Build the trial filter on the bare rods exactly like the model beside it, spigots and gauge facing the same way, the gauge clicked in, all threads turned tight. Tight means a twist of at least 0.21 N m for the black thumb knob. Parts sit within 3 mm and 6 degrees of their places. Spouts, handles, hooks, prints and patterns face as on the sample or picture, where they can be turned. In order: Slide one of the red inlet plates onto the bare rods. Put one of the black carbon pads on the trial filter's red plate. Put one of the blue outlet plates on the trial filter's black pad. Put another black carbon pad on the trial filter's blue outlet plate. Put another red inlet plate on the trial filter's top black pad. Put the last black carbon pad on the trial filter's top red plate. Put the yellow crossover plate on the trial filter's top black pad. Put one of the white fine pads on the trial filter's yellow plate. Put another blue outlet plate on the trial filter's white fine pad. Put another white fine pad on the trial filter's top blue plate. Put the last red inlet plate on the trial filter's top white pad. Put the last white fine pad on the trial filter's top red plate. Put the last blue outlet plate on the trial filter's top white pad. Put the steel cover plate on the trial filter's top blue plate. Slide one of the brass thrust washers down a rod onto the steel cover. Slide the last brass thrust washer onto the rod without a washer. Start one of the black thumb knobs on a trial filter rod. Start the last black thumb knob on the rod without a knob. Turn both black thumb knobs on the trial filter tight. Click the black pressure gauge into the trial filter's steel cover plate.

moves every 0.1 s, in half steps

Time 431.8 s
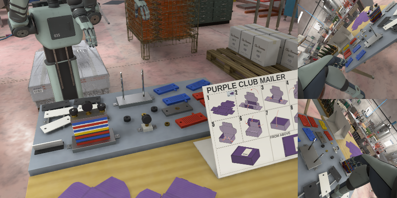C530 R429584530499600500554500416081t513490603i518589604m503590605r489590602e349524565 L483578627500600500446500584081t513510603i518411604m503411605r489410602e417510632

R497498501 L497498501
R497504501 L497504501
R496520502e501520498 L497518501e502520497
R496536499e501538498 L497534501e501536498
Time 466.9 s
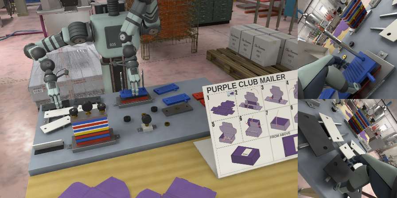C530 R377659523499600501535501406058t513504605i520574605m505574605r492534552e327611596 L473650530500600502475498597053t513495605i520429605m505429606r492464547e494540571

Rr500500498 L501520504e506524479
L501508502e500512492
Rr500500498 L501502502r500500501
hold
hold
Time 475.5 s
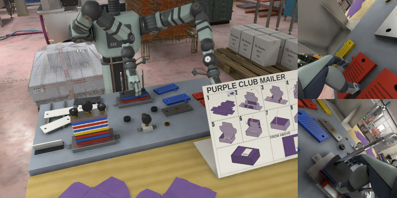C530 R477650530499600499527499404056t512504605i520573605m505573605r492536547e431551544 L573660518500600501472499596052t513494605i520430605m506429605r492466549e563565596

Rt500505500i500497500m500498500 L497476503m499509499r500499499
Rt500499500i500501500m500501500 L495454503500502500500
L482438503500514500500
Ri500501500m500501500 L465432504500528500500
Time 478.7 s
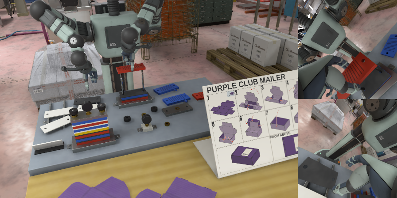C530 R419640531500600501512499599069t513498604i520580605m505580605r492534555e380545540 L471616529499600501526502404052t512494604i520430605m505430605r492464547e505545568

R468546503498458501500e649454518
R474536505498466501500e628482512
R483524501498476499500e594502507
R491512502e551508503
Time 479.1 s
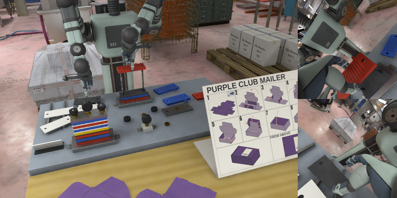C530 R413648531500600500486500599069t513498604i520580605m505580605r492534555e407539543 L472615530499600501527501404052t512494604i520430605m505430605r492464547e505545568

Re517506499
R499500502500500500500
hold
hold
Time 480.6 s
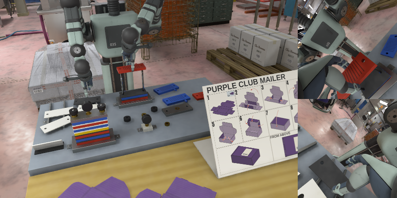C530 R413649531500600500485500599069t513498604i520580605m505580605r492534555e410540543 L472616530499600501527501404052t512494604i520430605m505430605r492464547e505545568

R500532500e524528482 L503504505
R500536500e530530484 L503506503
R500532500e525530484 L501508502
R502524501 L501506502
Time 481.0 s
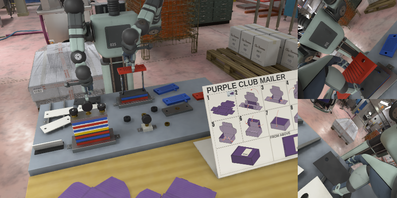C530 R413656531500600500484500599069t513498604i520580605m505580605r492534555e415545540 L472617530499600501526501403052t512494604i520430605m505430605r492464547e504545568

R501516502 L499506504
R499510504 L499506504
R499506502 L501504502
L501502502
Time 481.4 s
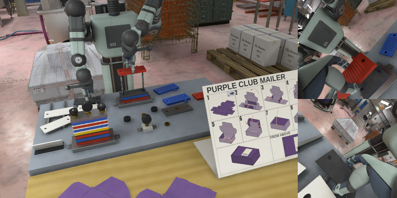C530 R413659531500600500484500599069t513498604i520580605m505580605r492534555e416548539 L472619530499600501526501403052t512494604i520430605m505430605r492464547e504545567

hold
hold
hold
Rt500504500i500496500m500497500 L499510504t501484499i500507500m500507499
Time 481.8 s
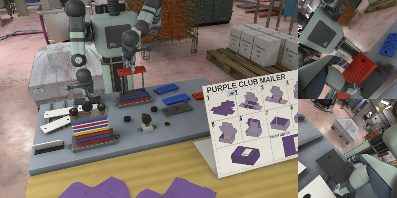C530 R413659531500600500484500599069t513498604i520579605m505580605r492534555e416548539 L472619530499600500526501403052t512494604i520430605m505430605r492464547e504545567

Rt500506500i500495500m500495500 L499524502498498499500t501486500m500506499
Ri500495500 L499530502t501488500i500506500
Rt500505500i500495500m500495500 L499530502t501489500i500506500m500505499
Rt500501500i500499500m500495500 L501544504t500489500i500505500
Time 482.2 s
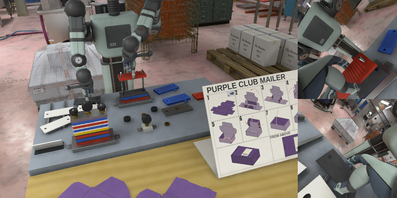C530 R413659531500600500484500599059t513503604i520574605m505575605r492534555e416548539 L472627530500600500527500404053t512495605i520430606m505429605r492464547e502547566

Rm500499500 L501558504t500490500
Rt500506500i500498500 L501570502m500504500
Rt500511500i500495500m500498499r500500498 L499574502
Rt500510500 L499562502t501491500i499504500
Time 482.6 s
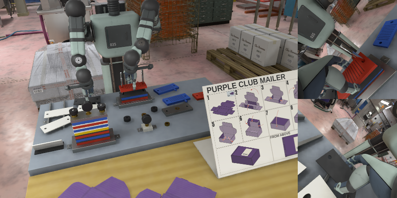C530 R413659531500600500484500599058t513504604i520574605m505575605r492534554e416548539 L472642530499600500527500404053t512495605i520429606m505429606r492464547e499554562

Rt500509500m500495499r500500497 L501546504
Ri499495500m500495500 L501524504
Rr500500498 L501508502m500504499
Rr500500498
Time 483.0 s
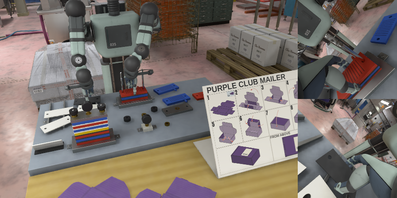C530 R413659531500600500484500599057t513504604i520574605m505574605r492534551e416548539 L472647530499600500527500404053t512495605i519429606m505429606r492464547e497558560

hold
Rt501509500r500500498
hold
R501494502 L501500502t500493500i500503500m500503500
R501476504r500501498 Lt500498500i500501500m500501500
R501454502499502502500 Lt500501500i500499500m500499500
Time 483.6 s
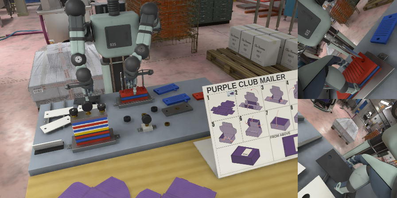C530 R413657531500600500484500599057t513504604i520574605m505574605r492534549e416546540 L472648530499600500527500404054t512495605i520429606m505429606r492464547e497558560

R510434503499514502500 L501498504
R522420502498530499500 Lt500501500i500499500m500499500
R535416500499554498500t500509500i500495500r500501499 Lt500501500i500499500m500499500
R548416499501574498500 L499496502t500503500i500497500m500497500
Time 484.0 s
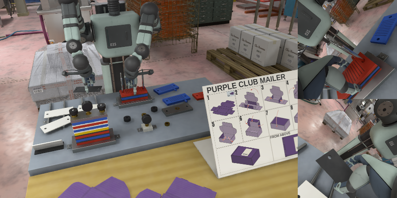C530 R418641531500600499509501600057t513504604i520574605m505574605r492535548e404535546 L472647530499600500527500404057t512497605i520428606m505427606r492464547e497558560

R552416499501582498500 L499494502t500505500i500494500m500493500r500501502
R554416499501584498500 L499490502i500494500r500501504
R558418502502586499500 L501472502t500502500r500501504
R558428502502586499500e420498537 L503446503499500502500r500501505
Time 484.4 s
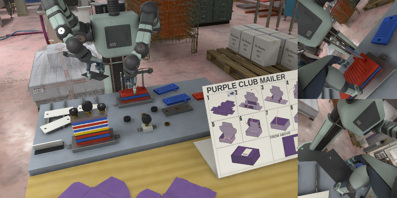C530 R430623530500600500566500575057t513504604i520574605m505574605r492536547e380531554 L471644530499600500527500404068t512502605i520421606m505421606r492465550e498556561

R558446500500586500500e442498533 L503420505r500501505
R558466500500584500500 L501400504
R558486500501584498500 L501390502
R559498498502584499500 L510396501500494500500e532464526
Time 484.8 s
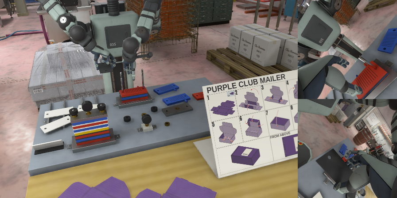C530 R443615529501600499598500520057t513504604i520574605m505574605r492536547e372529561 L471624530499600500527500404068t512501605i520421606m505421606r492466555e503547566

R560504493502586499500 L543418490502466501500e560476524
R564504487500586500500 L578444477502436501500
R570504489500584500500 L606474466502416501500
R569504493500584500500 L618492461502406501500
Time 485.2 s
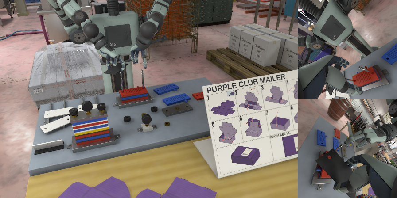C530 R456616527500600500590500456057t513504604i520574605m505574605r492536547e386523565 L486611524499600500565501424068t512501605i520421606m505421606r492466555e520543572

R555504504500584500500e608478531 L617506463500404500500
R544504515501582498500e591494518 L613512464500406500500
R536502513501572498500e576508497 L604522464500410500500
R532502505501560498500e567516484 L596536465500416500500
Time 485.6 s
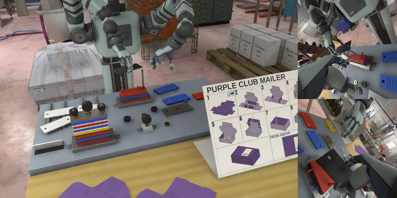C530 R467617528500600500550500413057t513504604i520574605m505574605r492536547e406521569 L512614516499600500599501485068t512501605i520421606m505421606r492466555e539547580

R523502500501544498500e555514491 L591546466501420498500
R513500498500528500500e539508501 L589550468501424498500
R504498501498514499500 L586548469501426498500
L586546471499426498500
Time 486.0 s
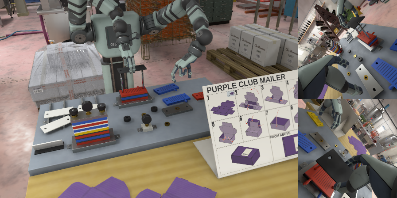C530 R472617528500600500528500404057t513504604i520574605m505574605r492536547e415522569 L532625508499600501590500544068t512501605i520421606m505421606r492466555e549554585

L586548471499426498500
L586548469501424498500
R498500499 L587550467501424498500
L587548467499426498500
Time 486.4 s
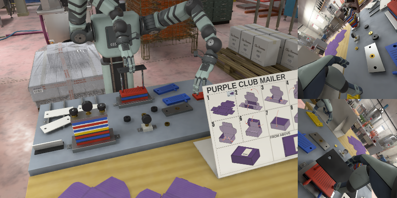C530 R472617528501600499528499404057t513504604i520574605m505574605r492536547e415522569 L552636500500600502550499586068t512501605i520421606m505421606r492466555e555561586

L586548469499426498500
L583546472499428498500
L572538475499436498500
L559530478499448498500
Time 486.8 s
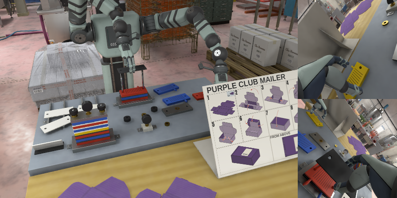C530 R472617528501600499528499404057t513504604i520574605m505574605r492536547e415522569 L571646494500600501498499600068t512501605i520421606m505421606r492466555e554569581

L540522485499462498500
L524512490498476499500
L509504496500490500500
hold
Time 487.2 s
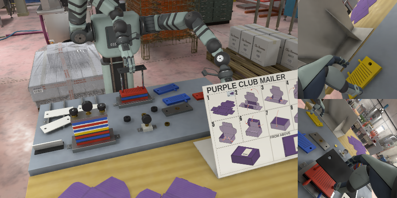C530 R472617528501600499528499404057t513504604i520574605m505574605r492536547e415522569 L578650491500600501478499598068t512501605i520421606m505421606r492466555e552574578

hold
hold
hold
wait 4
R496500501 L494496500
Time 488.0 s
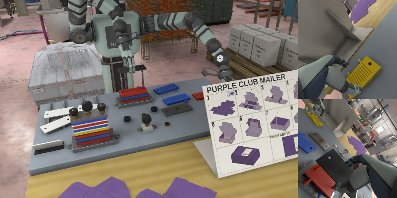C530 R472617528501600499528499404057t513504604i520574605m505574605r492536547e415522569 L578650491500600501478499598068t512501605i520421606m505421606r492466555e552574577

hold
hold
R496498501
hold
hold
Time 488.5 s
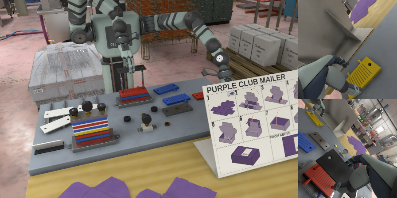C530 R471617528501600500528499404057t513504604i520574605m505574605r492536547e415522569 L577650491500600501478499598068t512501605i520421606m505421606r492466555e552574577

R497502503 L498510501
R495504503 L498524501
R495506503 L497534503498498499500
R498508501501502498500 L498534501
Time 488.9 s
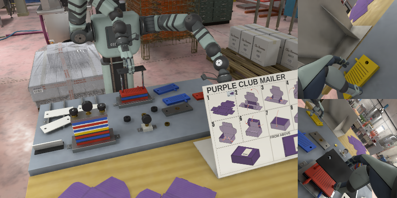C530 R471618528501600500528499404057t513504604i520574605m505574605r492536547e415523569 L577656491500600501477499597068t512501605i520421606m505421606r492466555e552577577

R498508501 L498528501
R498506501 L498518501
R498506501 L497508503
R497506503 L497504503
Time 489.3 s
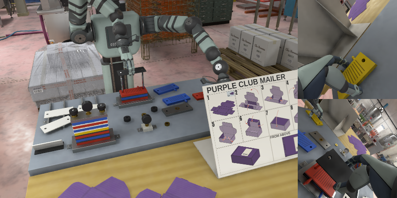C530 R471620528501600500527499404057t513504604i520574605m505574605r492536547e416523568 L577660491500600500477500597068t512501605i520421606m505421606r492466555e552580576

hold
R498500501
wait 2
R498512501 Lt500499500m500501500
R498524501t500514499i500493500m500494499r500500501 Lt500496500i500503500m500504500
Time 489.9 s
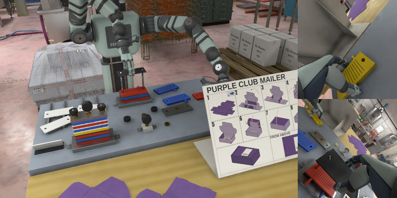C530 R471622528501600500527499404057t513504604i520574605m505574605r492536547e417524567 L577660491500600500477500597068t512501605i520421606m505421606r492466555e552580576

R498530501t500519499i500490500m500491499
R498532501r500501500 Lt500496500i500503500m500505500
R498540501t501519499i499489500m500490499 Lt500496500i500503500m500505500
R498550501 Lt500496500i500503500m500505500
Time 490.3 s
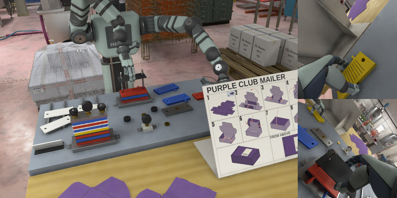C530 R471630528501600500528499404056t512505604i521573605m505574605r492536547e422527564 L577660491500600500477500597059t512497605i520425606m505426606r492466555e552580576

R498558501498500499500 Lt500496500i500504500m500505500
R498562501 Lt500501500m500500499
R496554501 Li500504500
R497542503e518536468
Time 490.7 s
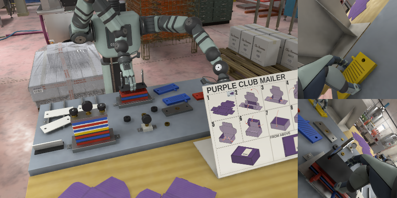C530 R471642528501600499528499404056t512504604i520573605m505573605r492537547e430535559 L577661491500600500477500597056t512496605i520428606m505427605r492466555e552580576

R497524503e503528468 Lt500499500i500499500m500501500
R498510501500500500500e498516477 Lt501491500i500501500m500504500r500500499
Re498508487 Lt501484500i500505500m500507500r500500497
Lt501482499i500508499m500508499
